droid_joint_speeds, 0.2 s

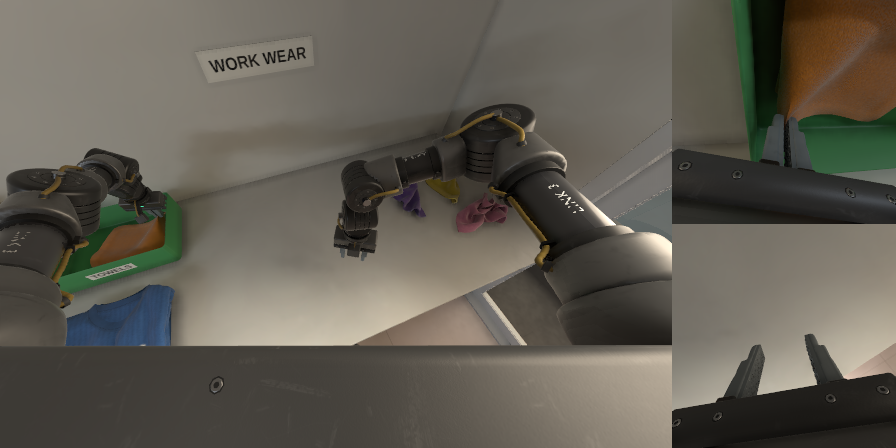R joints 85 5 -113 104 -68 -10 17, 424 -52 132, 0 0 -100, -18 -98 0, 49. L joints 74 39 -120 25 -47 15 105, 613 651 88, 18 22 -96, -23 96 18, 4. Torso joints 843. Base. Head 0 56. Camera 121 0 747, 56 0 -83, 0 -100 0

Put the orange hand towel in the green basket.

[0.00, 0.00, 0.00, 0.00, 0.00, 0.00, 0.01, 0.55, -0.01, -0.01, 0.00, -0.02, 0.01, 0.01, 0.00, 0.97, 0.000, 0.000, 0.000, 0.00, 0.00, 0.00]
